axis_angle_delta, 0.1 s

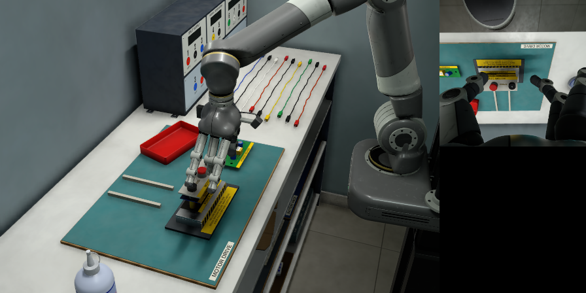R 492 196 245, 0 1 -100, 16 99 0, 88, tips 0 -64 176, 30 125 157, 0 48 178, -30 125 157. Base. Camera 207 1214 992, 23 -80 -55, -96 -27 -1

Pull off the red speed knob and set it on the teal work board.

position: 1.3 -2.0 0.1; rotation: -0.01 0.00 -1.00 1.0; gripper: 6.9; thumb: 0.0 1.0 0.0; index: 0.0 0.0 0.0; middle: 0.0 -1.2 0.0; ring: 0.0 0.0 0.0
base: 0.0 0.0 0.0
